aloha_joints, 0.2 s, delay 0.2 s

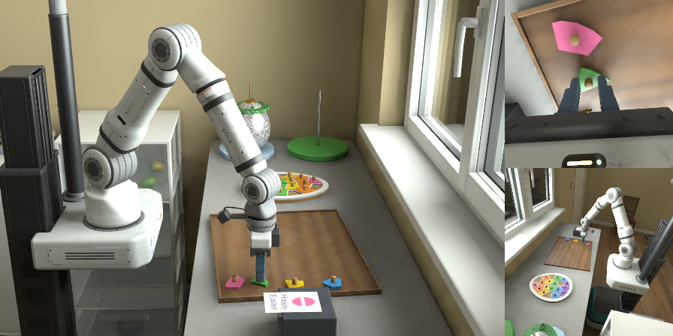R joints 33 30 117 0 33 -31, 451 -256 33, 0 0 -100, 4 100 0, 25. Torso joints 409. Camera 407 -1610 809, 2 94 -35, 100 -2 0
[0.579, 0.526, 2.038, -0.003, 0.579, -0.539, 0.22, 0.409]

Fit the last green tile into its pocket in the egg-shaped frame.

[0.579, 0.531, 2.037, -0.003, 0.575, -0.547, 0.00, 0.409]
